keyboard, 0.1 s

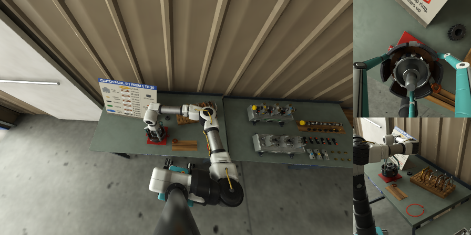R -172 1034 344, -1 100 -1, 100 1 -2, 146, tips 0 -78 199, 71 41 199, -68 39 199. Base. Camera 1116, 0 91 42, 100 0 0

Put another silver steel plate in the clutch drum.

> r15 x2
